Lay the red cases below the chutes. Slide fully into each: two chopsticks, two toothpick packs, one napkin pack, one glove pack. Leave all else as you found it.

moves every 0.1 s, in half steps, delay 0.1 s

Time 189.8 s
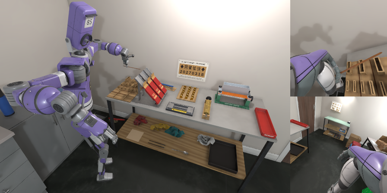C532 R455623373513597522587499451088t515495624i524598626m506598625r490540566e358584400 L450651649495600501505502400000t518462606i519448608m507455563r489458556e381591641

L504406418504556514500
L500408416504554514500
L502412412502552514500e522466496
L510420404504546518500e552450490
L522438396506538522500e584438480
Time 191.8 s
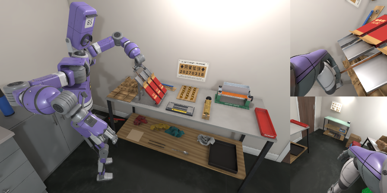C532 R455623373513597522587499451088t515495624i524598626m506598625r490540566e358584400 L475641591446581524462502407000t518462606i519448608m507455563r489457556e441570602

Lt500502500r500501500
Lt500502500i500498500
Lt500503500i499495500m500500501r500500501
Lt500505501i499492500m500501505r500501505
Lt500503500m500501506
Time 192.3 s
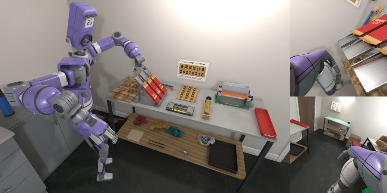C532 R455623373513597522587499451088t515495624i524598626m506598625r490540566e358584400 L475641591446581524462502408001t518465606i519444608m507455563r489458557e441570602

Lm500500506r501501506
Lm500500506r501501505
L498498500m500500505r500501504
L492480504m499500502
L484464512502494498500m499500502r500500501e482466506
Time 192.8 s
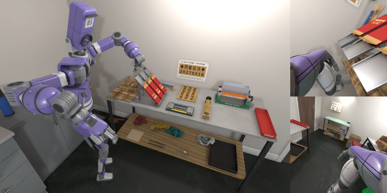C532 R455623373513597522587499451088t515495624i524598626m506598625r490540566e358584400 L475641591446581524462502407005t518467606i518439608m507456572r490460565e441570602

L470476538504478492500m500500501e474464516
L458500562506460486500e468484536
L452526576508450484500
L452540584510444482500
L452558584512440480500
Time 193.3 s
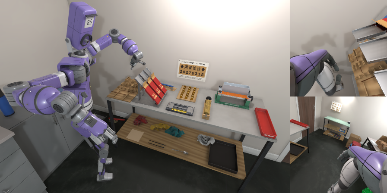C532 R455623372513597522587500451088t515495624i524598626m506598625r490540566e358584400 L466638602449585513488508401005t518467606i518438608m506456574r490460566e433565610

L454570578512440478500
L458580570512442480500
L462588564510444480500
L466594560510448480500
L468596558510448482500e474566530
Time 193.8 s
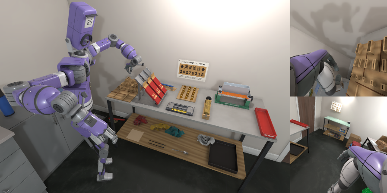C532 R455623373513597522587499451088t515495624i524598626m506598625r490540566e358584400 L453661624465594496549515414005t518467606i518438608m506456574r490460566e424578623

L466598558510446482500e468576532
L468596556510448480500e464576528
L470596554510452482500e470570518
L474594548510458484500e478562508
L480592534506468488500e488562500
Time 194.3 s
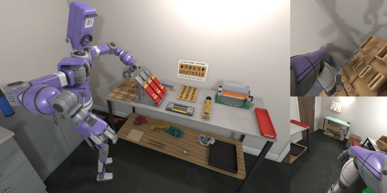C532 R455623373513597522587499451088t515495624i524598626m506598625r490540566e358584400 L445688639483598493585510448005t518467606i518438608m506456574r490460566e417597630

L488582520504482492500e500554490
L496564508502492494500e510538484
L498546502e512528486
L500524498
L500508498
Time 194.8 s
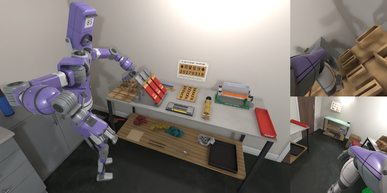C532 R455623372513597522587499451088t515495624i524598626m506598625r490540566e358584400 L443706643490599494592507460005t518467606i518438608m506456574r490460566e417610628

hold
hold
L500510500
L500522500
L500526500
L500524500
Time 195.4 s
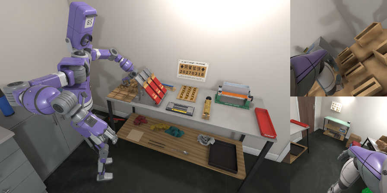C532 R455623373513597522587499451088t515495624i524598626m506598625r490540566e358584400 L443709643490599494591507460005t518467606i518438608m506456574r490460566e418612626

L500524500
L500522500502500500500t500498501i500503500
L502514500t500495501i501505500
Lt500496500i501505500
L498506500i500505500
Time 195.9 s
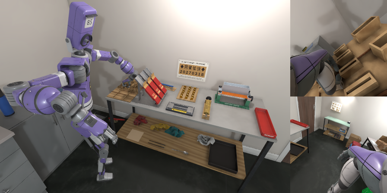C532 R455623373513597522587499451088t515495624i524598626m506598625r490540566e358584400 L443714643490599494591507460003t517466606i518440608m506456574r490460566e420617624

Li500505500
Lt500499501
Lt500498501i500504501
Lt500501500i500501500
Lt501499498i501502498m500500498r500500499
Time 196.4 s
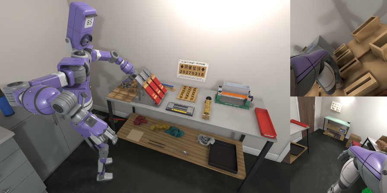C532 R455623372513597522587500451088t515495624i524598626m506598625r490540566e358584400 L443714643490599495591507460000t517463606i519446607m507456574r490460566e420617624

Lt501496497i501504497m500500497r500500497
Lm500500497
L500494500i500505498m500500497r500500497
L500484500m500500497r500500497
L500468500t501495498i501505498m500500497
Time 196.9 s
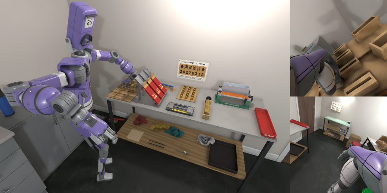C532 R455623372513597522587500451088t515495624i524598626m506598625r490540566e358584400 L443714643490599495591507460000t518463605i519447607m507456570r490460562e420616624

L500456500m500500497r500500497
L500440500
L496430502t500495498i501505497m500500497r500499497
L482424508e466448532
L466424514t500494498m500500497e452448534
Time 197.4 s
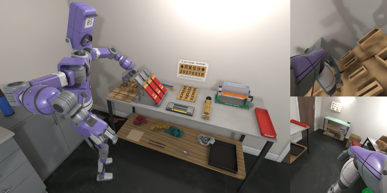C532 R455623373513597522587499451088t515495624i524598626m506598625r490540566e358584400 L443703643490599495591507460000t518462605i519448607m507456566r490460559e415607630

L462422508498508502500m500499498r500499499e440452534
L466418496498520500500e434456530
L482410472498540498500e440458524
L502404448498556496500i501506497r500499499
L510404436498562498500
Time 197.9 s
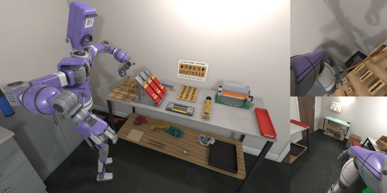C532 R455623373513597522587499451088t515495624i524598626m506598625r490540566e358584400 L435680643490599495587506450000t518462606i519447608m507455563r490458556e398594638

L512402434498564496500
L512404434498566496500
L512402434498566496500
L514404436498564498500e494468498
L518406436498566500500e502464496
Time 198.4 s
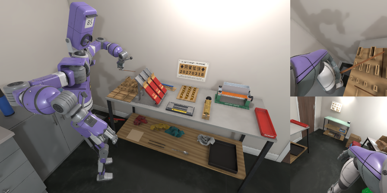C532 R455623373513597522587499451088t515495624i524598626m506598625r490540566e358584400 L438651625494600499538501408000t518462606i519447608m507455563r490457555e390587640

L530414438498564504500e520458490
L546428442500562512500e544442480
L576452452502556526500e580428462
L602478466506546540500e610430442
L614502478508536544500e622452426
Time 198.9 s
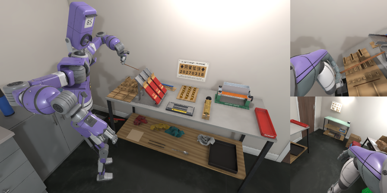C532 R455623373513597522587499451088t515495624i524598626m506598625r490540566e358584400 L449630609485599504480501402000t518462606i519447608m507455563r490457555e400572635

L612520484510528544500e620476418
L594534486512518540500
L572540486510512532500
L550540488508506522500
L532538490508502514500
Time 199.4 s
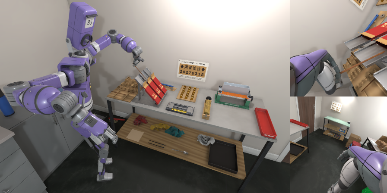C532 R455623372513597522587500451088t515495624i524598626m506598625r490540566e358584400 L475635605450585520458497409000t518462606i519447608m507455563r490457555e430568615

L516524494
L504508498502500502500
L500502502500500500500
hold
hold
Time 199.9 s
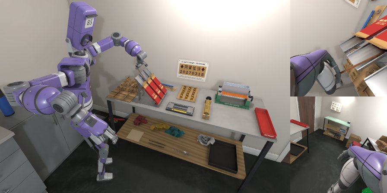C532 R455623373513597522587499451088t515495624i524598626m506598625r490540566e358584400 L479639604445580523458497409000t518462606i519447608m507455563r490457555e437572609

L498498502502500502500
L496496502504498504500t500496498i501505497
L498498502504498502500t500499499i500502499
Lt500501500i500499500
Lt500501500
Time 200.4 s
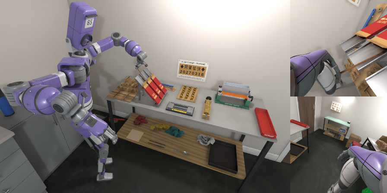C532 R455623373513597522587499451088t515495624i524598626m506598625r490540566e358584400 L478639604443579524458498409000t518462606i519447608m507455563r490457555e437572608

Lt500502500i500498500
Lt500503500i499496500m500500501r500500501
Lt500505501i499492500m500501505r500502505
Lt500503501i499494500m500502507r500503506
Lt500501500m500501507r500502506
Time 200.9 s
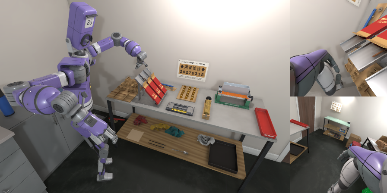C532 R455623373513597522587499451088t515495624i524598626m506598625r490540566e358584400 L478639604443579524458498409002t517466606i518442608m507456565r490458557e437572608

Lm500500506r500500505
L498496502m500500502r500500504
L490478508m499500502
L482470516500500496500m499500502
L474510536498500486500r500500501
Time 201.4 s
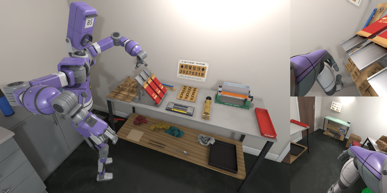C532 R455623373513597522587500451088t515495624i524598626m506598625r490540566e358584400 L478637605443579524458498409004t517467606i518439608m506457572r490460565e436571609

L466558554496500478500e452516558
L456592552496500474500e448532562
L448604538496502472500e448542558
L442608524494502472500e448556554
L438610518494500470500e440576556
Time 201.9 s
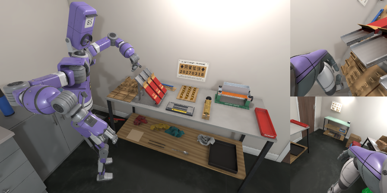C532 R455623373513597522587499451088t515495624i524598626m506598625r490540566e358584400 L468653616460589523458504409004t517467606i518439608m506457574r490460566e424576623

L438608518494500470500e434588550
L438608518496500472500e428592542
L440608516496500472500e428588530
L444608516496500474500e434580520
L458602512496502480500
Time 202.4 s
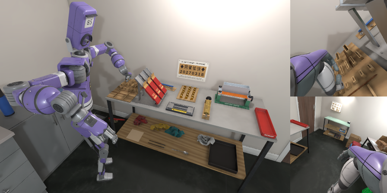C532 R455623373513597522587499451088t515495624i524598626m506598625r490540566e358584400 L452683620485597518460511409004t517467606i518439608m506457574r490460566e406599635

L476588508498502488500
L490572504e500544490
L498554500500500498500
L500528500
hold
